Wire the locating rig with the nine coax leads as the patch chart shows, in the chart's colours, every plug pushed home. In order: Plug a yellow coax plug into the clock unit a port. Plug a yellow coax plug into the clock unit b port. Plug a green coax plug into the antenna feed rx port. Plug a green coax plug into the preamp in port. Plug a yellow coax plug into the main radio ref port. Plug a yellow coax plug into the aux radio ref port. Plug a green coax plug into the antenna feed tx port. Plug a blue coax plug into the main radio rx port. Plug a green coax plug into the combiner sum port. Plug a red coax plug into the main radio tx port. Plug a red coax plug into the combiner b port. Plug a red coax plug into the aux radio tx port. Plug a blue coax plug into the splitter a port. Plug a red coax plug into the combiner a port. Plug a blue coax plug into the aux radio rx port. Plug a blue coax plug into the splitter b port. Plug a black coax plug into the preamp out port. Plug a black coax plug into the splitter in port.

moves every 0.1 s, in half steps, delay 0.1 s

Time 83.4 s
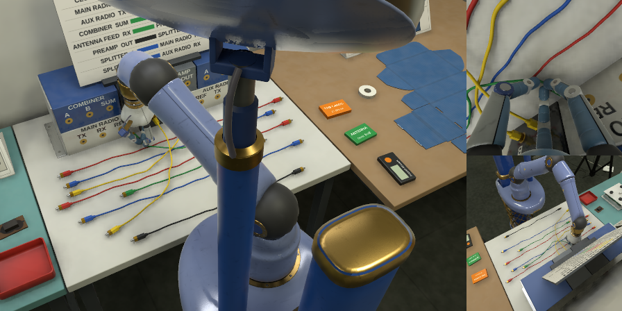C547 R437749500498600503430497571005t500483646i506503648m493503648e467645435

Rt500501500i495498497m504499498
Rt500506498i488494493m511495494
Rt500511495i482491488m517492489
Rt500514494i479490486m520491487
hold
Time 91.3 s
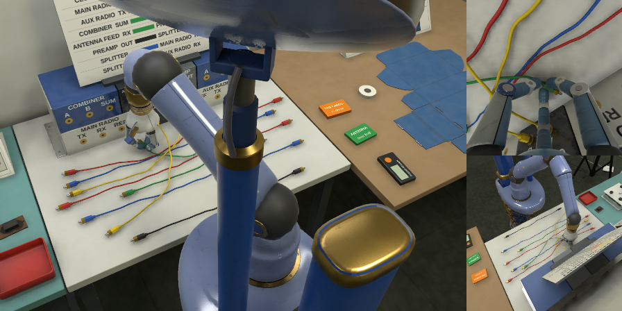C547 R441749495493600507428490569009t500486646i511505645m490505646e470638431

R500500500507500508500
R502500499507500508500t500505498i492497497m507497497
R500498500507500506500t500505497i491496496m509496495
R500498500504500505500t500506497i490496495m510496495
Rt500505498i489496494m511496494
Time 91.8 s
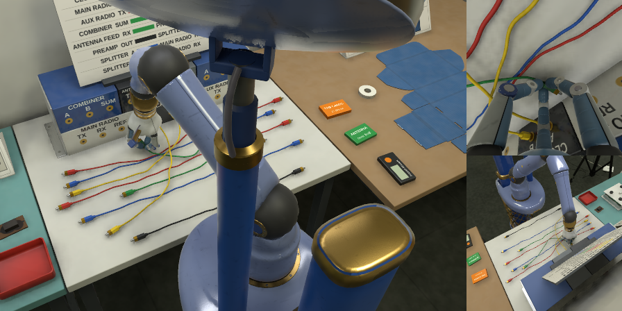C547 R441749495486598514429480568005t500490644i511504646m490504646e473634430

R500496500t500504498i488495493m512495493
R500488500t500505498i487495493m513495493
R502476499t500506497i486494492m514494492
R509458495497504499500i485494491m515494491
R520442490497510497500t500507496i484493491m516493491
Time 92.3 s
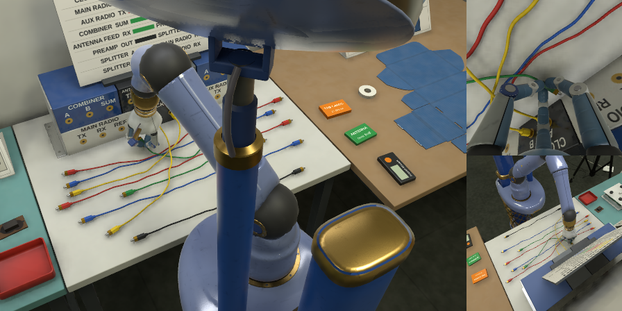C547 R441746495485598514430479568004t500492644i511504645m490503646e474632429

R534430489496516495500
R542424492493520494500
R539424511491522493500
R528430534491522493500
R506454549493518494500
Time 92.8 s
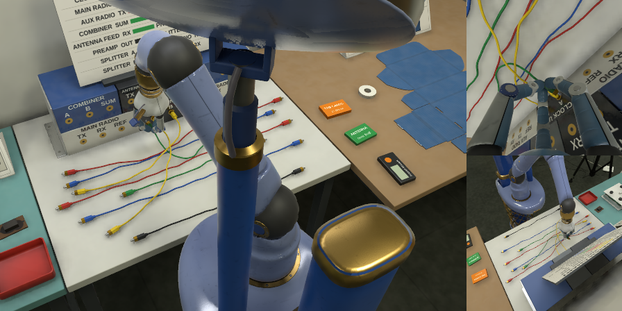C547 R449728494490599512440485578004t500491644i511503645m491502646e480623422

R487478554494516496500
R481496546496512495500e472540532
R486502531497508497500e478530521
R492500514e489516511
R498500505
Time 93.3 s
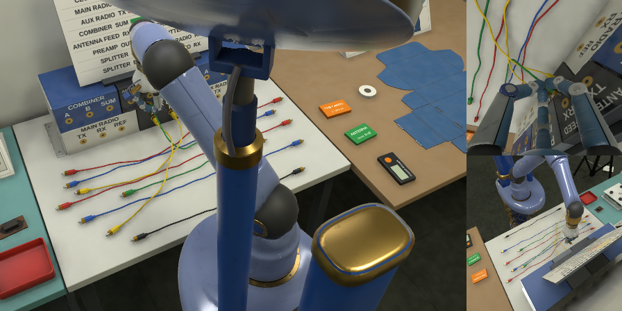C547 R448722505496600507450492586004t500491644i511503645m491502646e476631429

hold
hold
hold
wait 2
R509500512500498500500
R513500523497496499500
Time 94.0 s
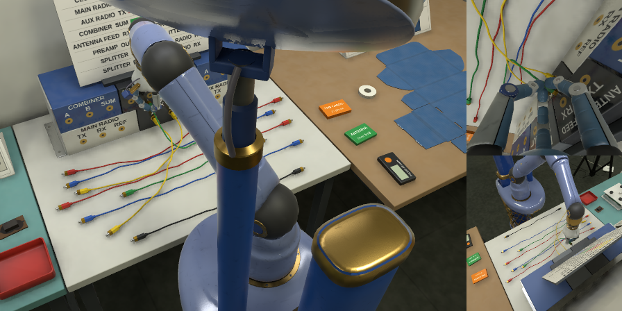C547 R447722506496600507450492586004t500491644i511503645m491502646e475631429

R509502524
R502502516
R499500509
R497498508
R496496506503500501500
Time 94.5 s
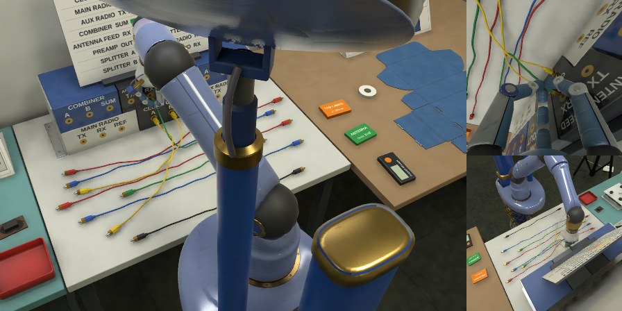C547 R449722511496600506449493586004t500491644i511503645m491502646e475634434

R497494503
R497492503503500503500
R498492505505500502500
hold
hold
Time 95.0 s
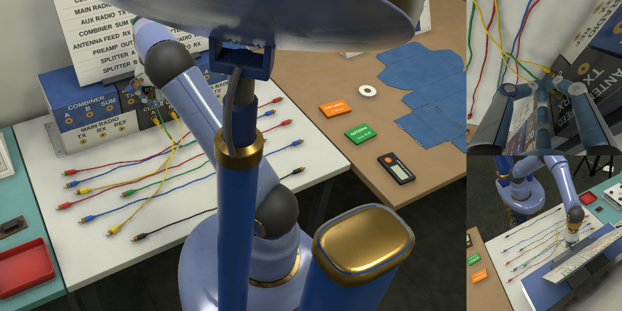C547 R449721511495600508449491586004t500491645i511502646m490501646e476634433

hold
R496494506508500505500
R495492508514502508500t500507496i485496492m515496491
R495490510516502509500t500509496
R494490513517502511500t500509496i486498493m515497492
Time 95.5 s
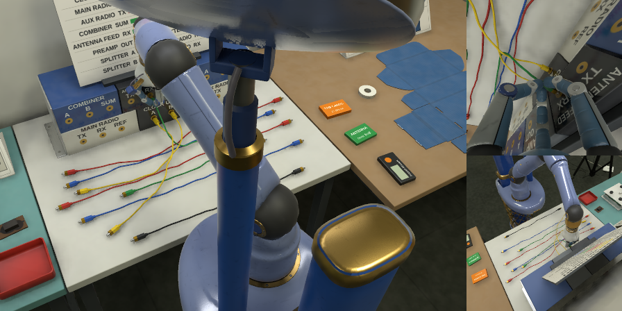C547 R448721512493599512450486585006t500489645i511500646m490500646e476632432

R494488513517500511500m514498493
R495490510516500509500
R495492508516502507500i489501495
R495490508514502508500
R495488508514500508500m508500496
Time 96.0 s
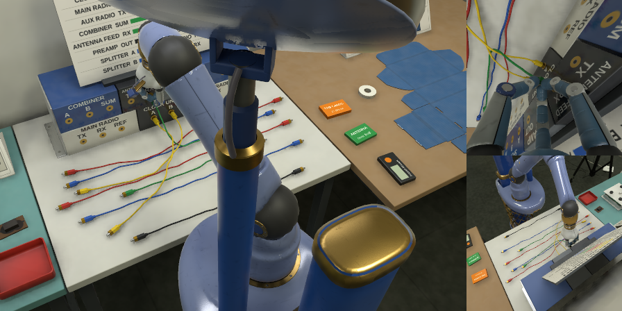C547 R448719513486596526452471583005t500481649i507499643m495498643e480626426

R495486510514500508500
R495488510514500508500t500517492
R495490510514500508500
R494492513513500506500i492500496
R493492516513500506500
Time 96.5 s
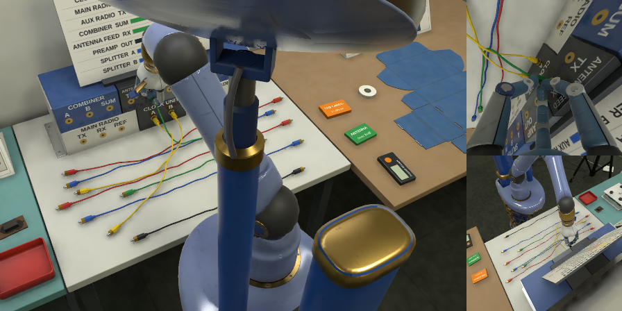C547 R447716513480592535454460580004t500481648i507499643m495498643e483622423

R492496514511500506500t500512495i496502499m503502499
R491496516508500505500t500512496i498503500m501503500
R492498518508500503500t500513495
R491498516
R491500516
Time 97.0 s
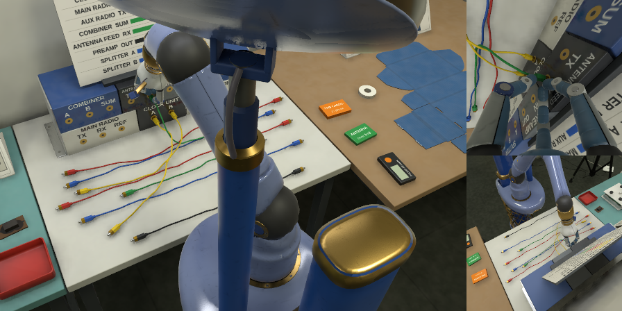C547 R447715514478589539455455577009t500476650i507502644m494501644e484621423

hold
hold
hold
hold
hold
hold
hold
hold
hold
hold
Rm503500499
Ri497500499
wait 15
R499494503
R508486493t500516494i498501499m501501499
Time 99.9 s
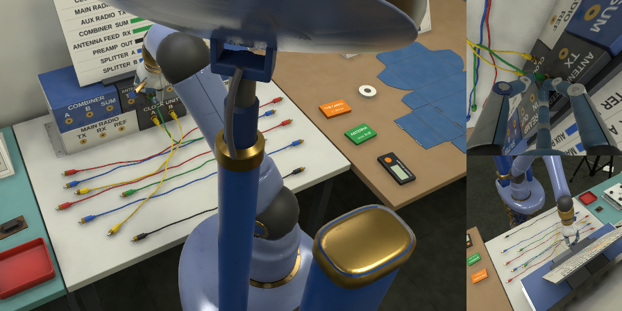C547 R447715514478589539455455577010t500475650i507502644m494502644e484621422

R517478483503506503500t500510496i504504501m495504501
R527476476498514501500t500494500i509507502m489508502
R541480480495522498500t500491501i510507502m489507502
R554490485492530497500
R562502495490534495500
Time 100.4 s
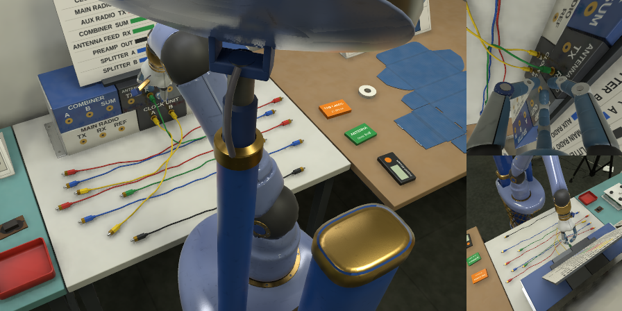C547 R453710510481589541463455581018t500482646i514508646m486508646e487617417

R565510502490534495500
R566516509490536495500e479514508
R565516511489536498500e478518515
R563518514489536498500
R566520515489536498500
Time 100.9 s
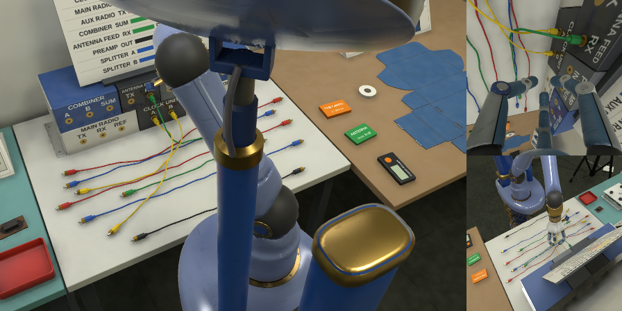C547 R472713511497594534494466594025t500480646i518511647m482510646e483620418

R565522518489536500500
R563522518490534502500
R561522519490534502500
R561524519490536502500
R561526519490536502500
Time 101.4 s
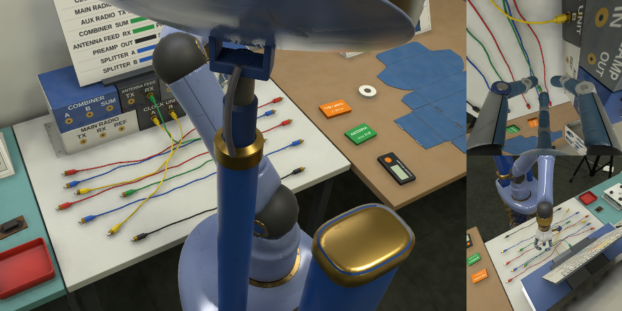C547 R489719516506597524525476594025t500480646i518511647m482510646e481626429

R561526519491534504500
R561526519491534505500
R562528521491536505500
R560528522491536505500e511538551
R557530521491534505500
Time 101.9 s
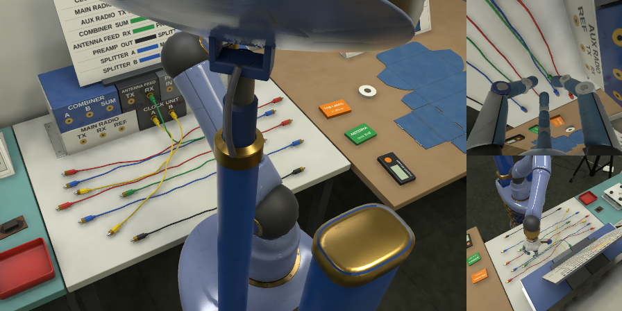C547 R506727522508599512556486581025t500480646i518511647m482510646e484635443

R555532519494532507500
R552532518495532508500
R545530517494528507500
R535528512496524506500
R522520507499516503500
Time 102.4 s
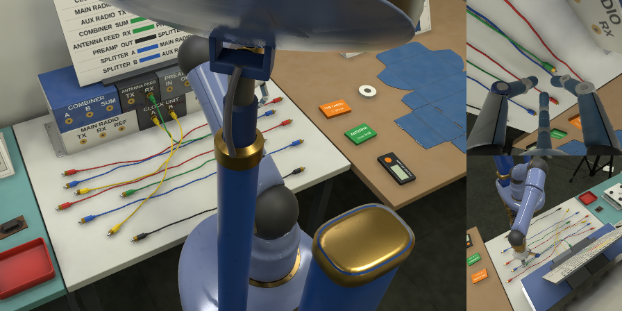C547 R520735527504600503578495563025t500480646i518511647m482510646e491644455

R512512504501510502500
hold
hold
hold
hold
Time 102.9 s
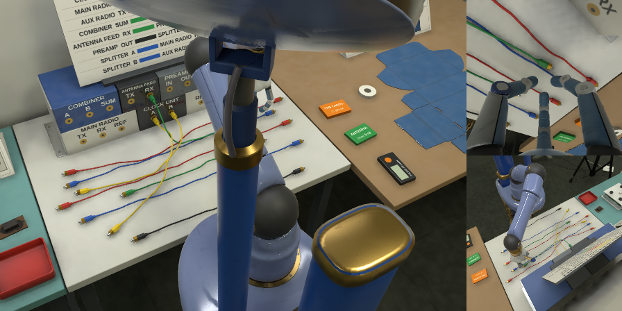C547 R522738527503600503582496557025t500480646i518511647m482510646e492645456

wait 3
R486520503498498501500
R472538506498494501500
R471542507500494500500
R478536504500496500500
R486530503
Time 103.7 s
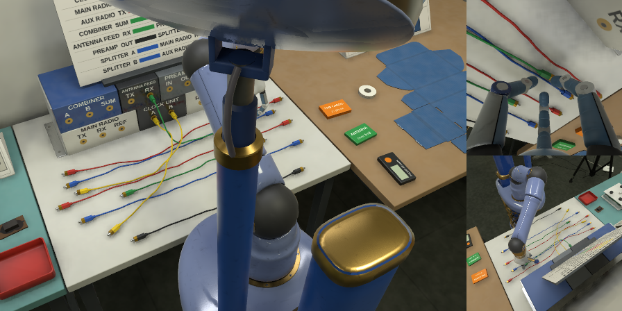C547 R517744528503600502580497560025t500480646i518511647m482510646e490649458

R496524501
R500514500
R500508500
hold
hold
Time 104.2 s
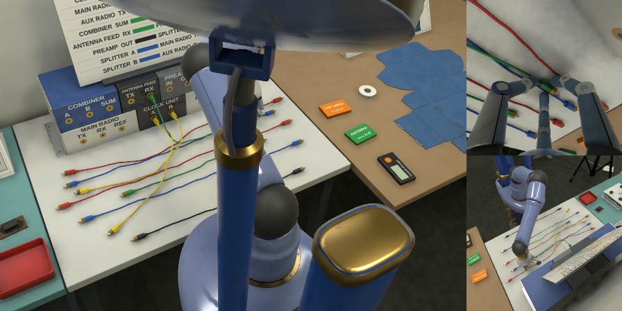C547 R516750529502600502580497560025t500480646i518511647m482510646e490652459

R500502500t500501501i498498500m502499500
R497502499t500503501i496497500m504498500
Rt500504500i496497500
R497504499t500505500i495498500m504498500
Rt500505500i495498500m504498500
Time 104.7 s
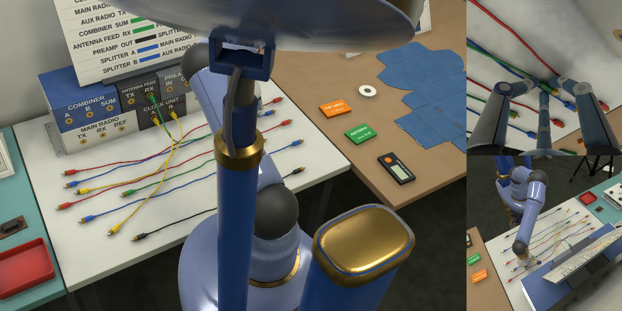C547 R515749528502600502580497560019t500482647i515508647m485509646e490652459

Rt500499500i495497500m504498500
Rt500503499i496497498m503498499
R501506502501500497500t500507497i491495495m508495496
R500504500502500495500e485506495
R500502500504500494500e480506493
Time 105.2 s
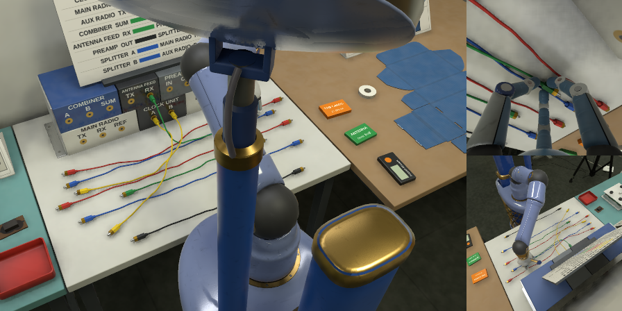C547 R515749528503600502579496561012t500485646i511505646m488506646e488652458

R502502499506500493500e481500490
R502502499507500491500
R502500499506500489500
R500500500506500489500
R500500500507500491500
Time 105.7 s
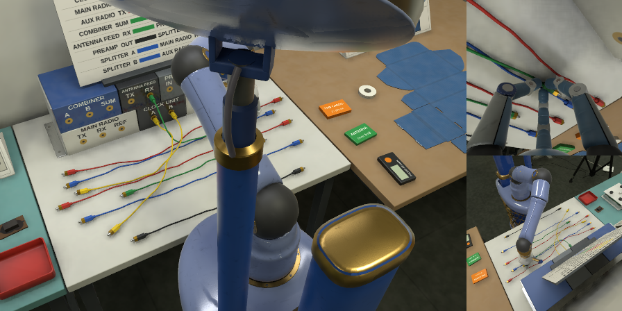C547 R515749528510599507579488560007t500488645i510504646m489505646e483652455

R499498498507500491500t500504498i493497496m508498496
R500498500506500493500t500505498i492497496m509497496
R500498500504500494500i491496495m510497495
R500498500t500503499i489496495m510496495
R500496500t500504498i488495494m511496494
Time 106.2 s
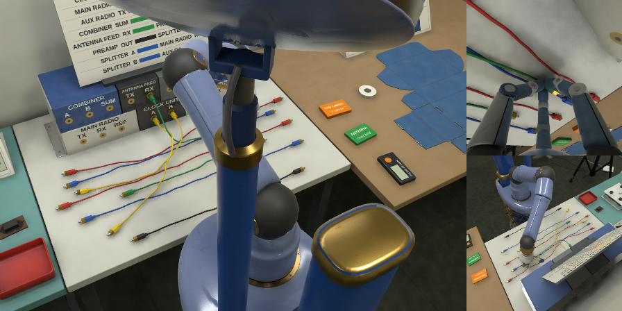C547 R515749528516598512578480559005t500491644i510504645m489504646e480651453

R500492500t500505498i487495493m512495493
R499486498t500506497i486495492m514495492
R497476497500496500500i485494491m515494491
R494464496500490500500t500507496
R485456489498480501500
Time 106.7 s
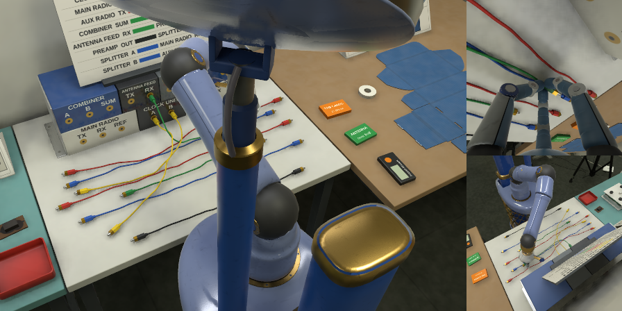C547 R515746528516598513577479560004t500492644i510503646m489504645e480649452

R474456478497470503500
R464464469497464503500
R457472465496462501500
R453476467496462501500
R451478468496464501500
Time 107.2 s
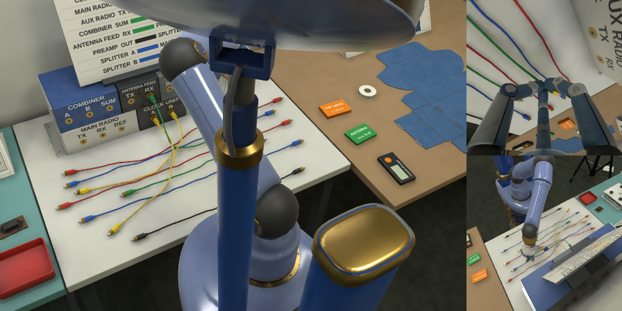C547 R507736522511598515558481580004t500492644i510503646m489504645e481638443

R451478468496464501500
R449478468496464501500
R450478470496464501500e499478470
R449480473496464501500
R446480476494464502500
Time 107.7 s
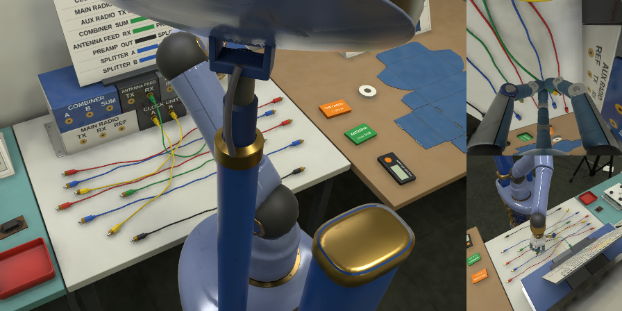C547 R492729512504599515524484596004t500492644i510503646m489504645e481628431

R446478478494464500500
R444478483496462500500
R443478486496462500500
R441478493496464501500
R442478499496464501500
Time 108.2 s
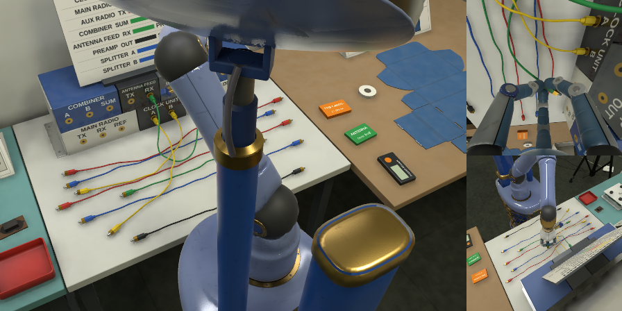C547 R478724507500599512493488599004t500492644i510503646m489504645e482625428

R443480509496464500500
R447482518497464499500
R458492525498468501500
R472502526498474501500
R483512522498478501500
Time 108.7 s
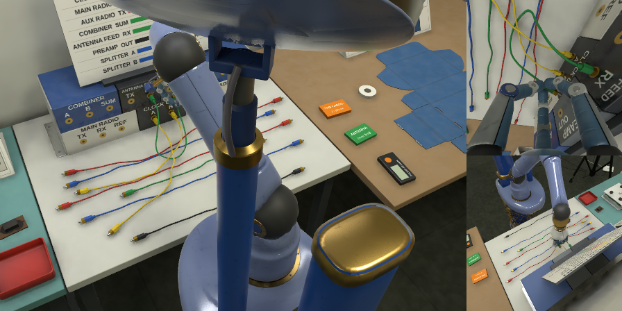C547 R463719511496600509459491591004t500492644i510503646m489504645e481629432

R489516515498484501500
hold
R499502503500498500500
hold
hold
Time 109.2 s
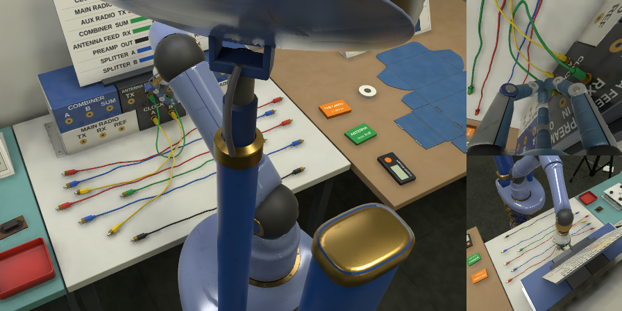C547 R461722513496600507450492586004t500492644i510503646m489504645e480631435

hold
hold
hold
R508500510500502500500
R514500520497502499500
R510500520497502499500
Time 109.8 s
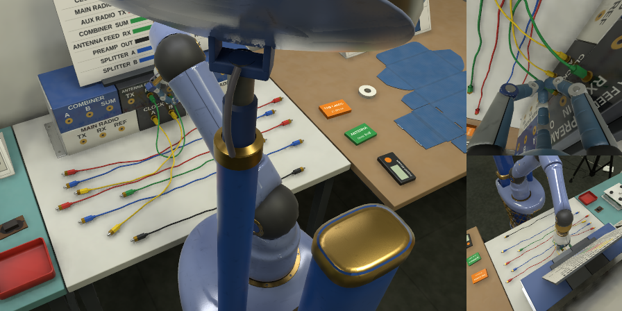C547 R462722515496600507451493587004t500492644i510503646m489504645e481632437

R501500514
R497500510
R497500510
R498496507
R499494503503500501500
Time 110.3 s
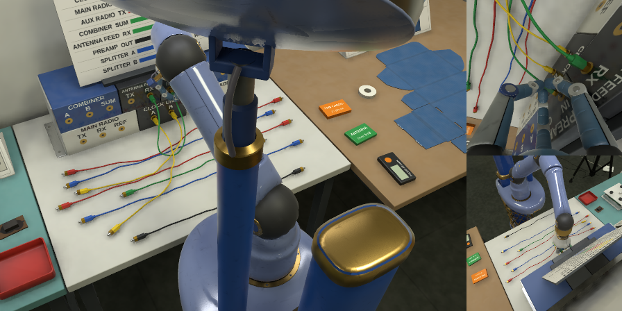C547 R462722518497600506451493587004t500492644i510503645m489503645e480634439

R497492503505500502500e495498493
R498492505
R498494505503500503500
hold
Rt500508496i484494491m516495491
